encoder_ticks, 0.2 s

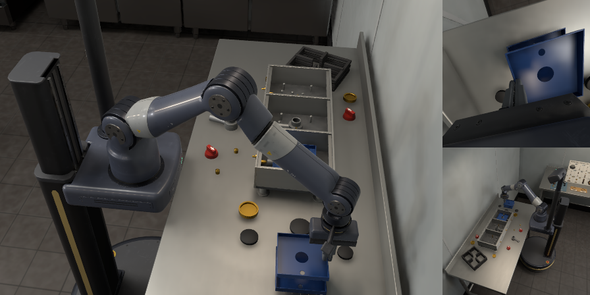R joints 21 62 56 0 62 -113, 611 -216 64, 0 0 -100, -100 -3 0, 1. Torso joints 580. Base. Camera 436 -966 1095, -9 73 -67, 99 12 0
2292,2754,2685,2048,2751,761,1,580,0,0,2048

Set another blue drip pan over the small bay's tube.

2253,2697,2723,2047,2772,799,0,580,0,0,2048
